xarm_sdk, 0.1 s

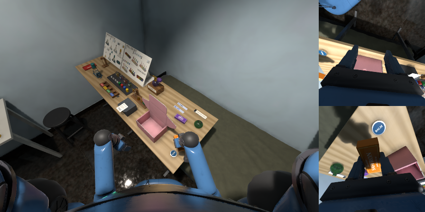R 367 -136 126, 29 5 -96, -19 98 -1, 41. L 363 208 133, 20 -17 -97, 64 77 0, 70. Base. Head -2 52. Camera 103 -2 854, 61 -2 -79, -3 -100 0
right.set_servo_cartesian([367.2, -135.8, 125.9, -179.7, 17.1, -168.7])
right.set_gripper_position(371)
left.set_servo_cartesian([362.5, 207.8, 133.3, -180.0, 14.9, 140.0])
left.set_gripper_position(633)
base.move(0.0, 0.0, 0.0)
head.move(-1.7, 52.4)

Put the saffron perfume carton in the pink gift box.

right.set_servo_cartesian([370.7, -87.5, 125.8, -180.4, 16.2, -173.2])
right.set_gripper_position(271)
left.set_servo_cartesian([363.4, 207.7, 133.0, -180.0, 14.9, 140.1])
base.move(0.0, 0.1, 0.0)
